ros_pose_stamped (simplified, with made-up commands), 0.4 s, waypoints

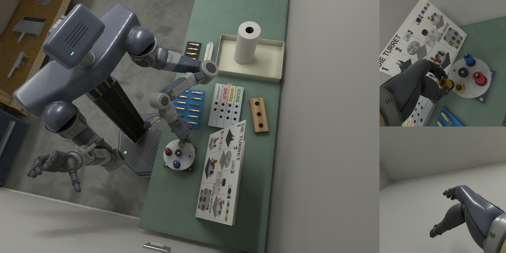R 351 -304 616, 82 -26 50, -52 -1 85, 96, tips 15 -12 123, 21 106 124, 4 106 125, -13 107 122, -28 104 102. L 396 68 156, 4 1 -100, -99 11 -4, 20, tips 15 -29 124, 24 -63 125, 6 -63 125, -10 -43 56, -22 -42 51. Base. Camera 700 -117 1271, -26 21 -94, 75 66 -6
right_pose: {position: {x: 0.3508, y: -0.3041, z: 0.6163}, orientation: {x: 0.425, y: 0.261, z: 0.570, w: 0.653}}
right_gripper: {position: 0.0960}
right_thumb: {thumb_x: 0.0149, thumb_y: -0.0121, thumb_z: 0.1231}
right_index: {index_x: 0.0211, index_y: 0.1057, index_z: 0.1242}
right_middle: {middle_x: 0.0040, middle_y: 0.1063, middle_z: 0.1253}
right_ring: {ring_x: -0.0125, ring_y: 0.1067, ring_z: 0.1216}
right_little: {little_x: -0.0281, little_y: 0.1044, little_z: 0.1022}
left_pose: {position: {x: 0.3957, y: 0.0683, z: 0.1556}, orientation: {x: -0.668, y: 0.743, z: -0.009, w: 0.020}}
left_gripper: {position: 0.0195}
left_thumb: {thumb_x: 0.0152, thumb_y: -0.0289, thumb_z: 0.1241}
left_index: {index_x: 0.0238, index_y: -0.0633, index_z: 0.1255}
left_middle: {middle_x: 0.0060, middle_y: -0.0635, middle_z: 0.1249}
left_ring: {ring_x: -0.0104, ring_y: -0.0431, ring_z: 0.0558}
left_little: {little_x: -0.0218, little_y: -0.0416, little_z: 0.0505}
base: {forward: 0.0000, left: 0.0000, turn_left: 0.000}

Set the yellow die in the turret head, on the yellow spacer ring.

right_pose: {position: {x: 0.3502, y: -0.3035, z: 0.6166}, orientation: {x: 0.424, y: 0.261, z: 0.570, w: 0.653}}
right_thumb: {thumb_x: 0.0149, thumb_y: -0.0120, thumb_z: 0.1231}
right_ring: {ring_x: -0.0126, ring_y: 0.1067, ring_z: 0.1216}
left_pose: {position: {x: 0.3903, y: 0.0552, z: 0.1405}, orientation: {x: -0.678, y: 0.735, z: 0.000, w: -0.002}}
left_gripper: {position: 0.0047}
left_thumb: {thumb_x: 0.0162, thumb_y: -0.0419, thumb_z: 0.1201}
left_index: {index_x: 0.0229, index_y: -0.0563, index_z: 0.1234}
left_middle: {middle_x: 0.0060, middle_y: -0.0591, middle_z: 0.1234}
left_ring: {ring_x: -0.0106, ring_y: -0.0428, ring_z: 0.0557}
left_little: {little_x: -0.0213, little_y: -0.0413, little_z: 0.0507}
base: {forward: 0.0000, left: -0.0001, turn_left: 0.000}
